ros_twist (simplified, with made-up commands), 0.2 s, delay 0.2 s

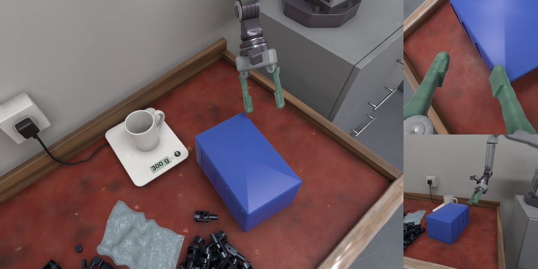R 407 237 166, 21 67 -71, 68 -62 -39, 60. Camera 736 553 716, -24 -49 -83, -85 52 -6

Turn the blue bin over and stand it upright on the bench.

twist: {linear: {x: 0.025, y: -0.112, z: -0.051}, angular: {x: 0.15, y: -0.41, z: 0.54}}
gripper: {position: 0.060}
